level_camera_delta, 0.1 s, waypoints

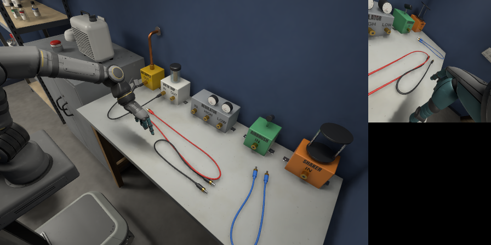R -137 530 529, 6 100 7, 72 0 -70, 60, tips 13 -11 103, 13 87 104, 6 37 63. Base. Camera 651, 2 69 72, 100 -3 0

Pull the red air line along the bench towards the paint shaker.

R499500500501500499499t500500501i501502500m500501501 B507471499
